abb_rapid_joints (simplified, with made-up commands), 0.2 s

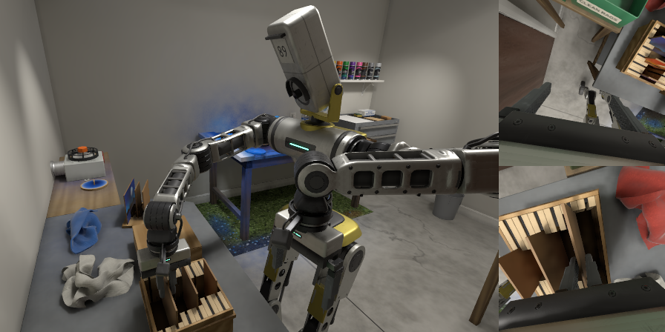R joints 80 1 -90 49 -98 83 -31, 544 -2 118, 0 0 -100, 98 -17 0, 15. L joints 130 60 -125 112 -72 84 -135, 400 280 280, 0 0 -100, 0 -100 0, 110. Torso joints 464. Base. Camera 737 530 650, -59 -72 -35, -78 62 4
T_ROB_R: MoveAbsJ [79.7,0.5,-90.4,49.3,-97.6,83.2,-30.7], v10, fine, tool0;
T_ROB_R: g_MoveTo 14.6;
T_ROB_L: MoveAbsJ [129.7,59.6,-124.9,111.8,-72.1,83.8,-134.8], v10, fine, tool0;
T_ROB_L: g_MoveTo 110.0;
Set_torso [464.0];
Set_base [0.0,0.0,0.0];

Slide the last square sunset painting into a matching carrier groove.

T_ROB_R: MoveAbsJ [82.2,1.9,-89.4,52.1,-96.4,85.7,-29.6], v150, fine, tool0;
Set_base [0.1,0.0,0.0];
